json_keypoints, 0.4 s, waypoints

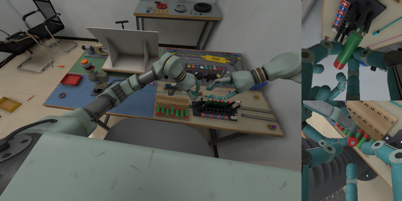R 427 -244 215, 0 70 -72, 1 -72 -70, 33, tips 0 -24 146, 21 12 147, -21 12 147. L 439 -187 168, 0 -70 -71, 51 61 -61, 10, tips 0 11 144, 20 -11 146, -6 0 144. Base. Camera 92 7 615, 51 8 -86, 14 -99 0
{"right": {"points": [427.7, -327.9, 300.6, 427.0, -225.2, 233.1, 427.4, -263.0, 196.2], "thumb": [0.0, -24.2, 146.1], "index": [21.4, 11.9, 146.9], "middle": [-21.3, 12.1, 146.5]}, "left": {"points": [438.7, -102.2, 253.2, 446.3, -177.4, 158.8, 430.8, -195.9, 177.2], "thumb": [0.0, 10.6, 143.8], "index": [20.5, -10.7, 146.2], "middle": [-5.8, 0.2, 144.4]}, "base": [0.0, 0.0, 0.000]}

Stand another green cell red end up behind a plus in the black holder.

{"right": {"points": [429.6, -309.7, 281.5, 428.1, -206.9, 214.2, 428.1, -244.3, 177.5], "thumb": [0.0, -23.6, 146.1], "index": [21.3, 11.8, 146.9], "middle": [-21.4, 12.2, 146.5]}, "left": {"points": [437.8, -102.2, 254.3, 442.6, -180.6, 163.0, 432.7, -192.9, 175.2], "thumb": [0.0, 3.8, 140.0], "index": [3.6, -1.7, 138.2], "middle": [7.6, 3.7, 136.5]}}
